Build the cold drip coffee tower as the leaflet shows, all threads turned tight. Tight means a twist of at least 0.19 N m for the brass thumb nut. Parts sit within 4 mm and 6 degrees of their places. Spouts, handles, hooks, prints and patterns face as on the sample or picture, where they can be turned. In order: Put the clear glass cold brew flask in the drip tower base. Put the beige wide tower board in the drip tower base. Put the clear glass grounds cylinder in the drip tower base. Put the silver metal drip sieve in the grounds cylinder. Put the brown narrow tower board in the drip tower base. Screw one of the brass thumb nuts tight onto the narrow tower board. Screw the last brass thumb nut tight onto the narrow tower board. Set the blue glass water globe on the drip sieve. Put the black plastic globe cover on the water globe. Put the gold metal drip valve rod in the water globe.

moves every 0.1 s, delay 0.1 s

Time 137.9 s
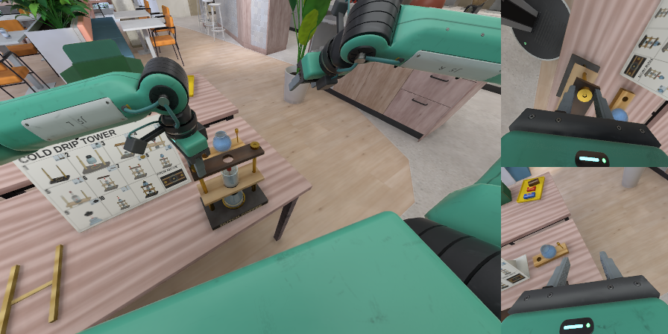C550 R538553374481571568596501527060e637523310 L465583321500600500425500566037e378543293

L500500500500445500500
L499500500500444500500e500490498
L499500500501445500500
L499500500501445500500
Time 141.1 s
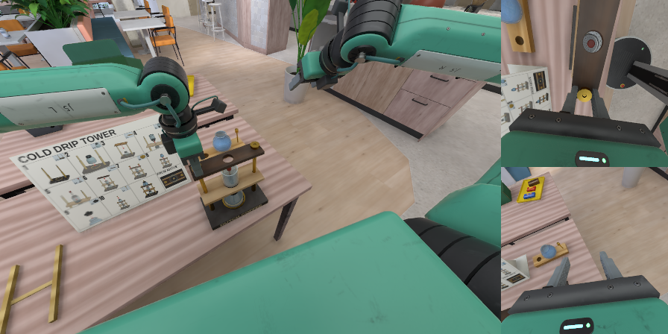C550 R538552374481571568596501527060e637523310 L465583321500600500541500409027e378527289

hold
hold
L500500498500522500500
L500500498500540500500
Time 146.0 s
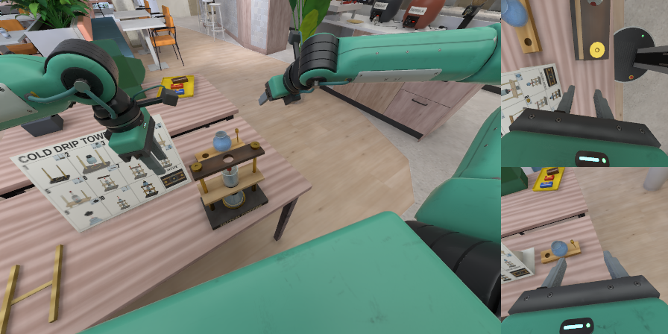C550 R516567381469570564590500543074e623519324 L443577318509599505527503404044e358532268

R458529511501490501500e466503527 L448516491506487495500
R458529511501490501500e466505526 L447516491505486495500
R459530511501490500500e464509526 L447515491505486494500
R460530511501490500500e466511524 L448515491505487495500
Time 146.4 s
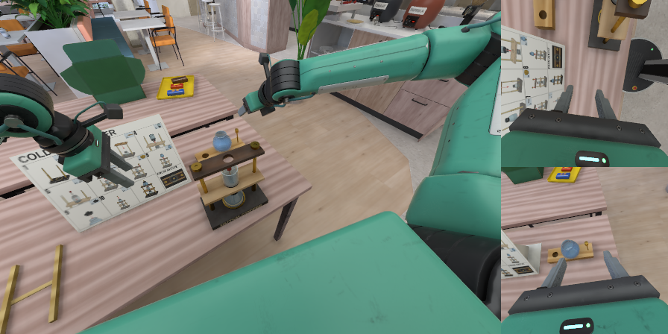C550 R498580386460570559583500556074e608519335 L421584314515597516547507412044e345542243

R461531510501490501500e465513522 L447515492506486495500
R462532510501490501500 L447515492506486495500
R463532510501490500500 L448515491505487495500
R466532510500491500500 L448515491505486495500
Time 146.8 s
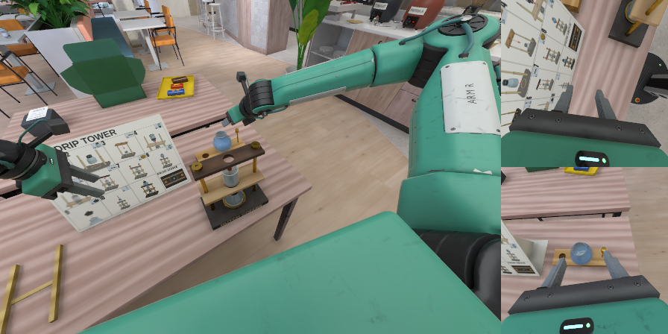C550 R481594391452569553574500567074e594524345 L398590311519594528564509424044e340549217

R475528508500494501500e472518513 L448515492506486495500
R486522506501497501500e483513508 L448514492506487495500
R495512503e490510505 L448514491506487495500
L448514491505486495500
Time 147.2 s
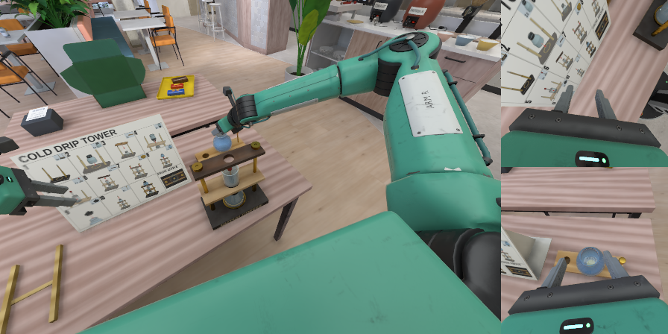C550 R470607395447569548567500574074e583531350 L375597308520590539579509439044e342553196

L448514491505486495500
L448514492506486495500
R501499500 L447515492506486495500
L447515493505486495500
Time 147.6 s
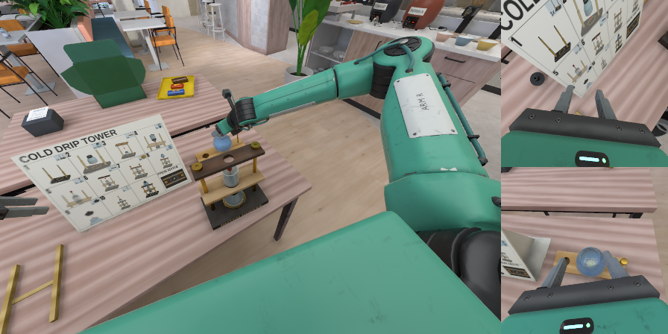C550 R469608395446569549567500574074e582533351 L352604305519585550590506457044e345553184

L449517498506486495500
L451520505507485495500
L457524518507484497500
L466527531508484498500
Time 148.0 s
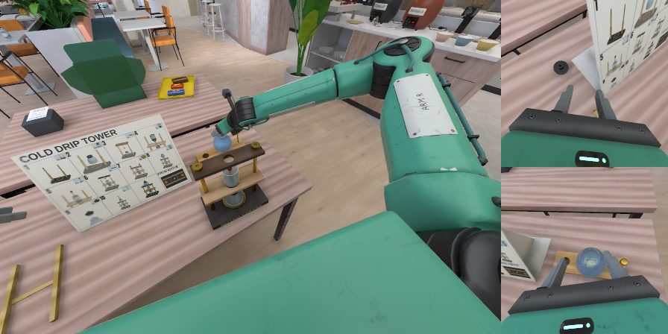C550 R469608395446569549567500574074e582533351 L330612304514578561597501477044e346553182

L476529541508485499500
L482528543507486500500
L490525534505490500500e493507536
L496521522503495501500e495504529
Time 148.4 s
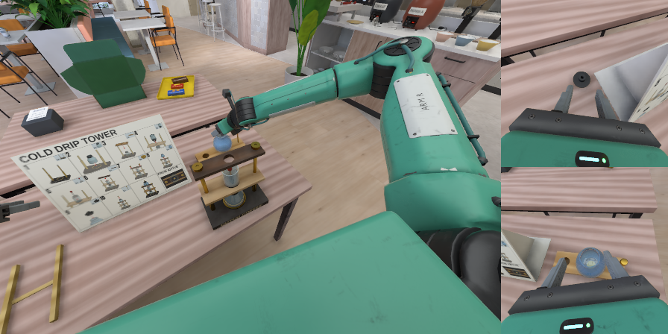C550 R469608395447569549567500574074e582533351 L317625320501571570600499499044e343557196

L500511512502498501500
L502503504
hold
hold
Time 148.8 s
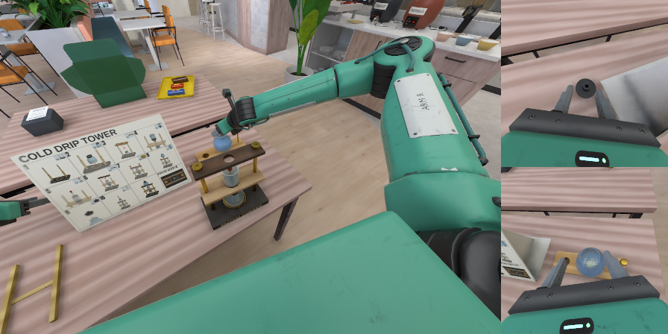C550 R469607395446569549567500574074e582532351 L315631326498569572600500504044e341558203

hold
hold
R502500500 L502499500
R503500500 L503498500
R503499500 L503498500
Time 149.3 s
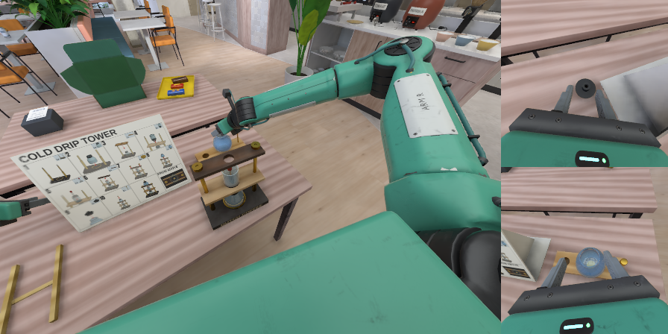C550 R470608395446569549567500574074e582533351 L316631326497569572600500504044e341558203

hold
hold
R498508505
R496516511
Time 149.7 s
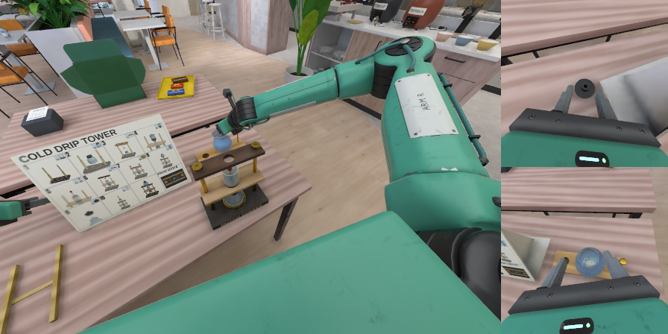C550 R470608396446569549567500574074e583533351 L316631326497569572600500504044e341558203

R495520512
R496518508
R497515504e491507503
R499510502e493504502 L502498499
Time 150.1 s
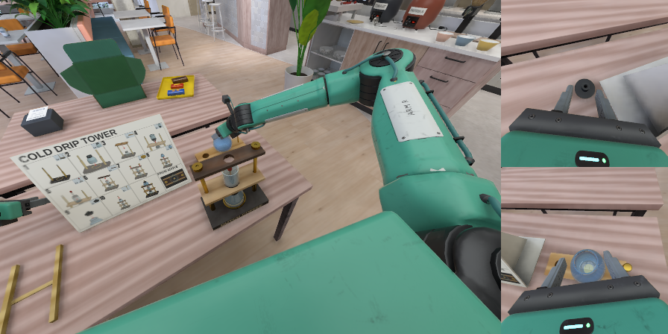C550 R468616400447569549567500574074e579538353 L316631326497569572600500504044e341558203

R500505500e497503501
Re497503501
hold
hold
R501499499499500500460
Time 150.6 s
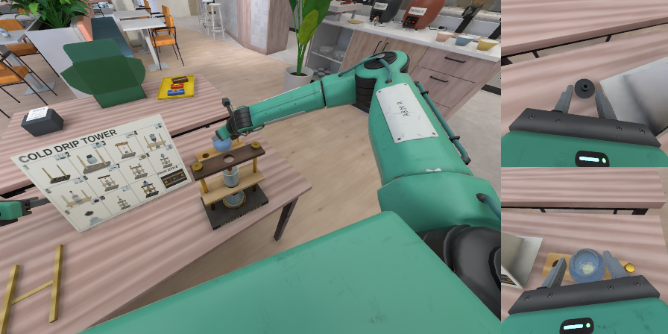C550 R467618401446569549567500574074e577540353 L316631326497569572600500504044e341558203

R501499499499500500460
R501498499500500500460
R501499499501500500490
R501496500500500500490
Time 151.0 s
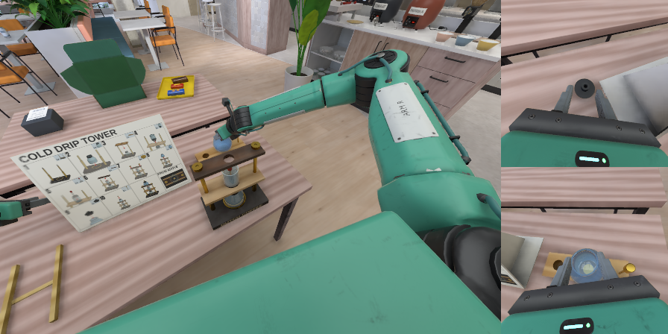C550 R467618401447569548567500574051e577539353 L316631326497569572600500504044e341558203

R502484500500500500490
R502469499
R503456493500498501500e506471493
R505449486500495500500e510463489
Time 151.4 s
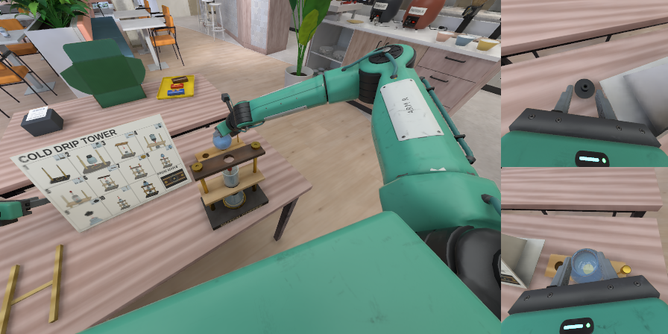C550 R467612401447569548567500574051e578535352 L316631326498569572600500504044e341558202

R509450478501492500500e517464486
R513454471500489500500e523468483
R514456468500488500500e525472482
R514456467500487500500e526476481
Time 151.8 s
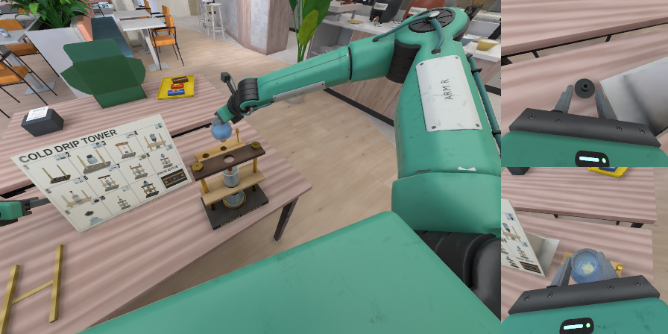C550 R470592392442569542558500581051e586520346 L316631326498569572600500504044e342558203

R514456466500487500500e528482481
R515457465500487500500e529490482
R515459463500487500500e530497484
R516461461500487501500e530501485
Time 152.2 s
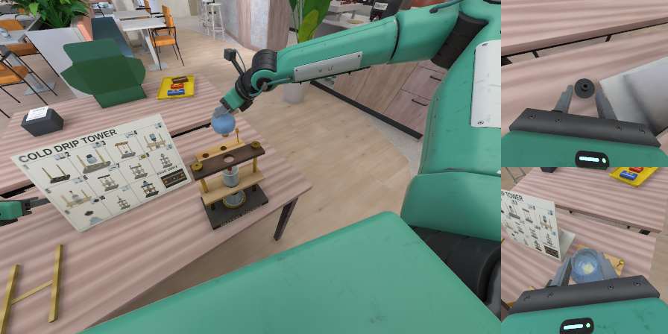C550 R476574378435569531542500591051e598512338 L316631326498569572600500504044e341558203

R517464460500487501500
R519466458500487500500
R520470455500487500500
R521474453500487500500
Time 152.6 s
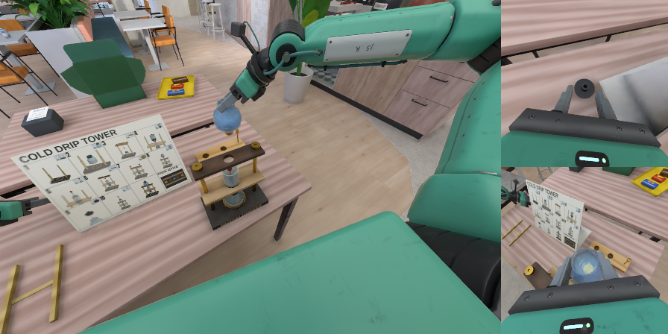C550 R483559361430569518525499597051e611513331 L316631326498569572600500504044e341558203

R523480451500487500500e525509484
R524486450500487500500e525510483
R526493449500487500500e525515484
R526498450499487500500e524518485
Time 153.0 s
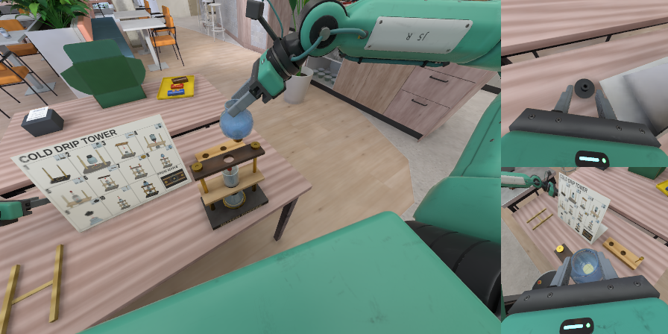C550 R491550341428569505506499600051e623517324 L316631326498569572600500504044e341558203

R522501459499489500500e520515487
R517502469500492500500
R509501483500496500500
hold
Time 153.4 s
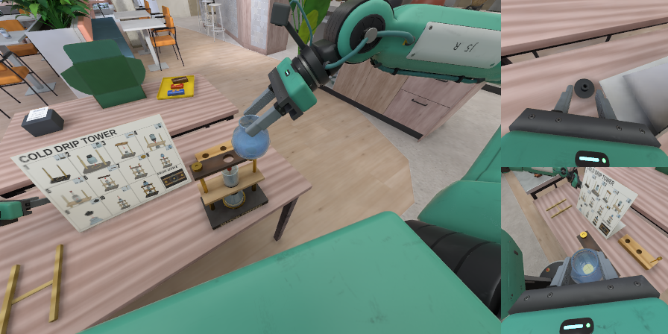C550 R500550323428569494491499600051e631523318 L316631326497569572600500504044e341558203

hold
hold
R491501505
R479504511
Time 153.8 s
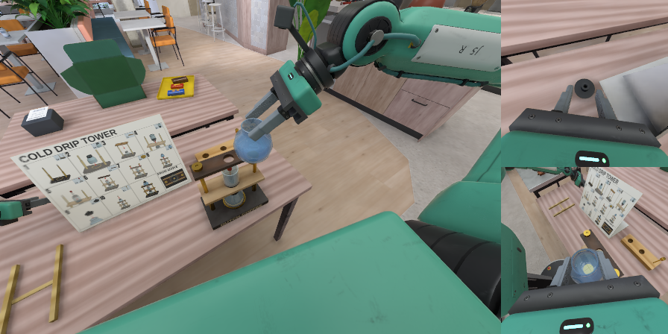C550 R501550322428570493489500599051e632523317 L316631326497569572600500504044e341558203

R471507516
R470507517
R474505515e474489518
R480504511500500501500e479491513
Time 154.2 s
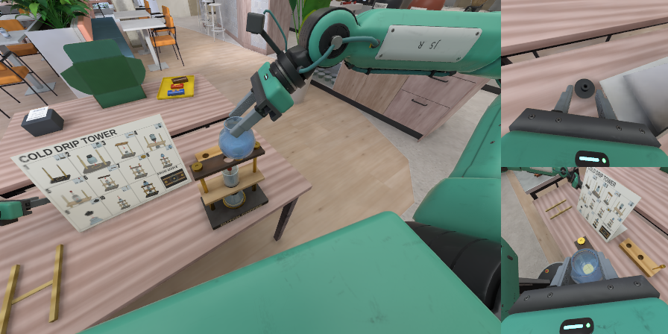C550 R490553328429570492489500599051e621518326 L316631326497569572600500504044e341558203

R490505505
R498505501
R501506500
R502507499
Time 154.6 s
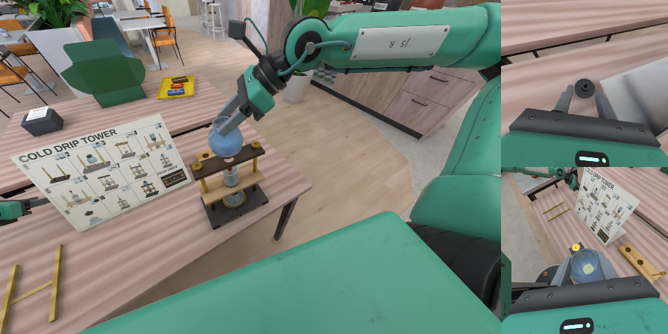C550 R484556331428569492489500599051e616516329 L316631326497569572600500504044e341558203

R501511499
R501514499
R502514499
R502511499
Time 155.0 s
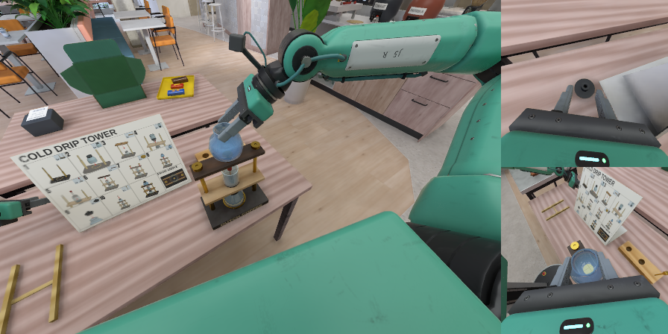C550 R483561331428569492489500599051e615518330 L316631326497569572600500504044e341558203

R502505499
hold
hold
R501502499500500499514 L502506509
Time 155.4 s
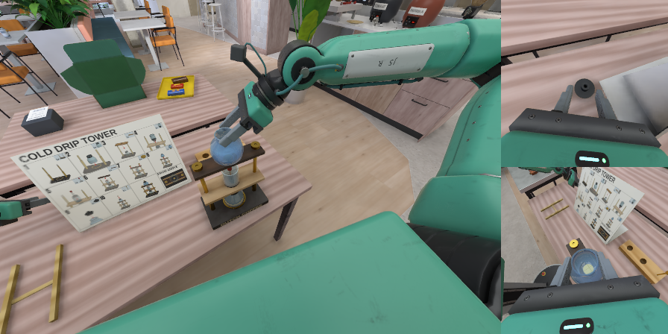C550 R484563331428569492489500599051e616519331 L316631326497569572600500504044e341558203

L503513517
R501500500 L503517519
L502517515
L502513508
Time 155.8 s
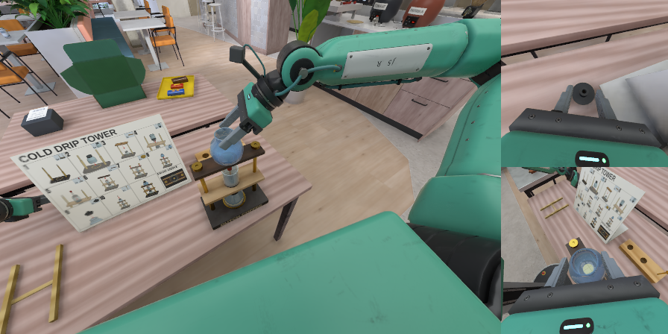C550 R483564331429570492489500599065e615519331 L317636332498569572600500504044e341560210

L502510503
L501505501
hold
hold
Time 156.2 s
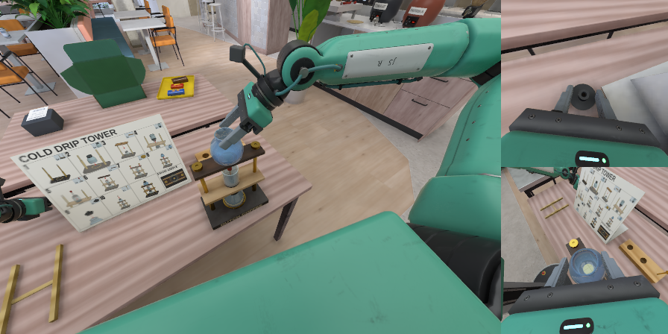C550 R484564331429570492489500599065e615518331 L317641334498569572600500504044e341562214

hold
L501498499500500500460
L501498499500500500460
L501498499500500500464
hold
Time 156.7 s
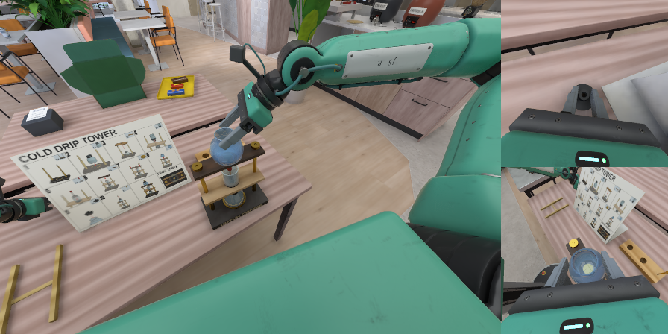C550 R484564331429570492489500599065e615518331 L317641334498569572600500504019e341562214

hold
hold
R506494500 L501490499
R513483502 L501476498
R517476511500504501500 L502462491500501501500
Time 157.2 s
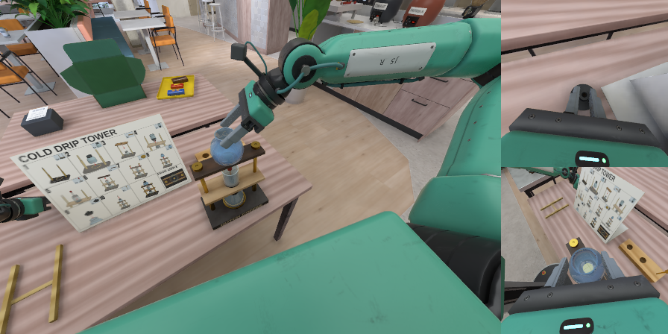C550 R485562332429570492489500599065e616519330 L317639334498569572600499504019e341562213

R518477526500511501500e512498488 L502453482500503500500
R514485537500515500500e508494491 L501451475500504500500
R509496542500517500500e501493495 L501451472500505500500
R504509542501518500474 L503452471500506500500
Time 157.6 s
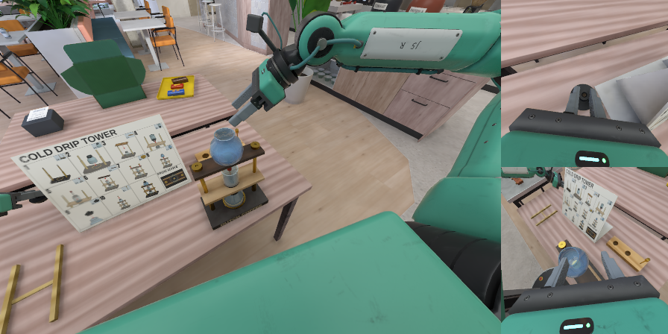C550 R491555344428569504505500600065e621519326 L317620326500569572600500500019e341557202

R501520541501519500500 L505451471500506499500
R500526538501518500500 L511452473500506499500
R500529538500518500500 L520452476500506500500
R500529537500519500500 L530456482500507500500
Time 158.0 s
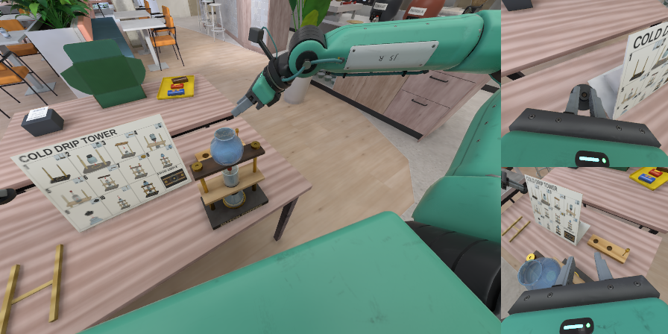C550 R491563361432569523532500595039e619516327 L320600314506569572600500491019e344554188

R499530536501519500500 L539462489500507500500
R498531536501518500500e480509519 L547468495501507500500
R498533535500518501500e480515521 L552474501501506500500
R498533534500518501500e477515521 L554479505500506500500
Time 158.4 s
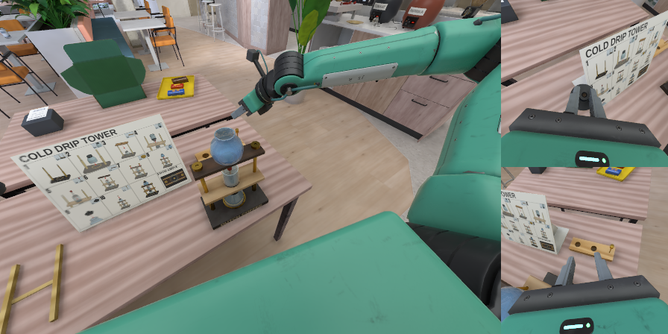C550 R490576377440569540556500583039e612516333 L337585310513569571598500482019e347553180

R496534532501518500500 L556481506500506499500
R496534531501519500500 L555483506500505499500
R496534531501519500500 L555483506500505500500
R496534531501518500500e469520520 L556483506500506500500
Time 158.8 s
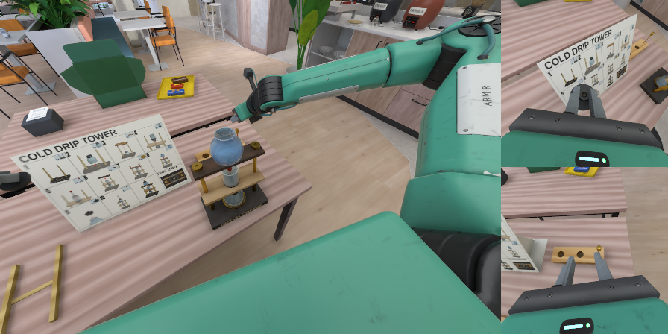C550 R488591392453569555576500564039e602523341 L360577313518569570597500475019e346553182

R496534530500517500500e469519518 L555483506500506500500
R496531525500514501500e473519515 L554482506500505500500
R496527518501509501500 L555482506500505500500
R498519510501504500500 L555483505501505500500
